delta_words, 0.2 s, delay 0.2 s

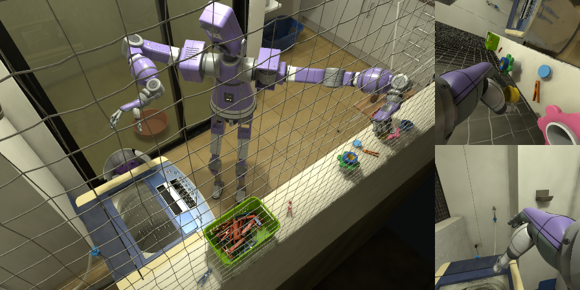R -422 1011 889, -17 68 -72, -91 -39 -15, 96, tips 15 -12 123, 21 106 124, 4 106 125, -13 107 122. L 696 1042 862, 24 84 -49, 90 0 44, 24, tips 15 -20 124, 15 -72 125, 6 -45 63, -10 -43 56. Base. Camera 2300, -2 79 62, 100 2 0

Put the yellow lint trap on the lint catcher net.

R away 1 L right 50 down 6 away 43 ccw 11 close 15t501485497i502514497m500500500r500500500 B500500500
